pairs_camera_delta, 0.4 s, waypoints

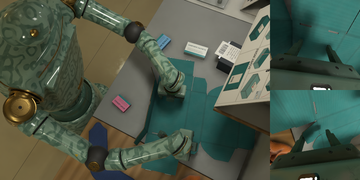R 218 220 1095, 37 19 91, 20 -97 13, 70. L 162 37 1213, 10 37 92, 97 17 -17, 79. Base. Camera 1161, -10 -38 -92

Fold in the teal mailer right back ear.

R: position x=+8 y=-35 z=-8 rotation rx=-5.1 ry=-1.0 rz=+0.9 grip=-30 | L: position x=+1 y=+3 z=+8 rotation rx=+0.2 ry=-0.8 rz=+0.3 grip=+1
